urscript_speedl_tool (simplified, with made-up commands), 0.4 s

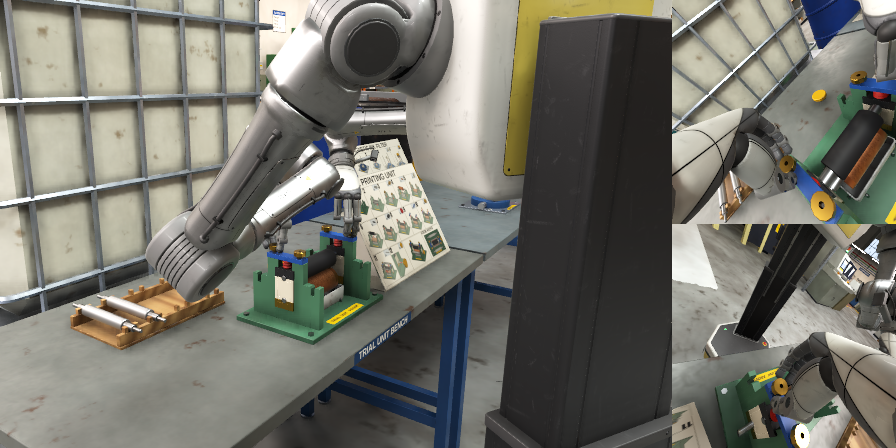R 39 360 1297, -1 100 -1, 9 -1 -100, 26, tips 15 29 134, 26 72 135, 6 72 135, -10 43 71. L -124 360 1165, 1 100 0, 60 -1 -80, 27, tips 15 -29 134, 25 -72 135, 7 -72 135, -11 -43 71. Base. Camera 539, 1 26 97, 100 -2 0

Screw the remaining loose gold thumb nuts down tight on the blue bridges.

right: speedl(in_tool([0.001, 0.002, 0.000, -0.01, 0.01, -0.03]), a=5)
right: rq_move(204)
right: set_thumb([0.001, -0.007, 0.000])
right: set_index([0.000, 0.007, 0.000])
right: set_middle([0.000, -0.008, 0.003])
right: set_ring([0.000, 0.000, 0.000])
left: speedl(in_tool([-0.001, 0.001, -0.001, 0.01, 0.00, -0.02]), a=5)
left: rq_move(201)
left: set_thumb([0.000, 0.011, 0.000])
left: set_index([0.000, 0.008, 0.000])
left: set_middle([0.000, 0.007, 0.000])
left: set_ring([0.000, 0.000, 0.000])
set_base([0.000, 0.000, 0.000])
